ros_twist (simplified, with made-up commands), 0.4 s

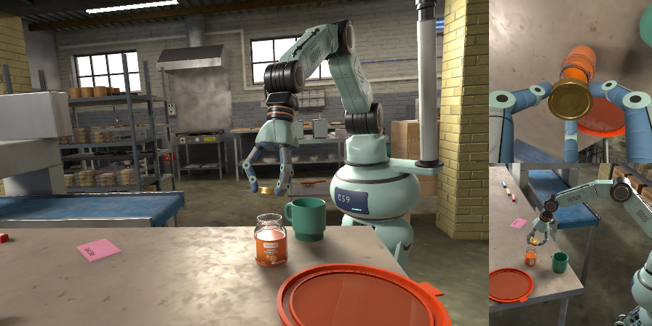R 634 199 164, 30 9 -95, -64 75 -13, 53, tips 0 -34 146, 30 18 146, -29 18 146. Camera 1075 708 334, -58 -80 -16, -80 60 -6

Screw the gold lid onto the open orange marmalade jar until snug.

twist: {linear: {x: 0.001, y: 0.002, z: -0.034}, angular: {x: -0.01, y: 0.05, z: 0.00}}
gripper: {position: 0.038}
thumb: {thumb_x: 0.000, thumb_y: 0.000, thumb_z: 0.000}
index: {index_x: 0.000, index_y: 0.000, index_z: 0.000}
middle: {middle_x: -0.003, middle_y: 0.000, middle_z: 0.000}
